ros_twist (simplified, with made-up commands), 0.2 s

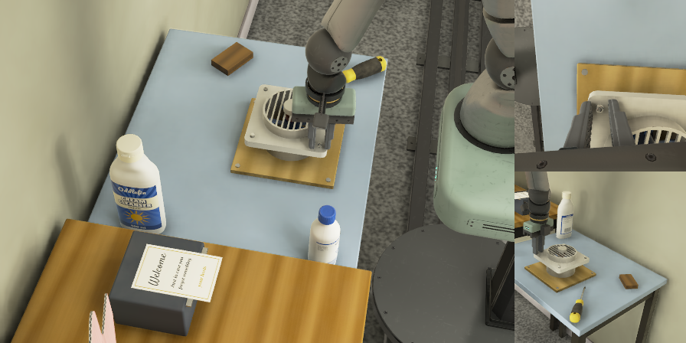R 364 109 827, 0 0 -100, 99 15 0, 18. Camera 279 1111 1932, 13 -63 -77, -98 -20 0

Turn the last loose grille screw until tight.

twist: {linear: {x: -0.002, y: -0.001, z: -0.005}, angular: {x: 0.01, y: 0.00, z: -1.09}}
gripper: {position: 0.000}
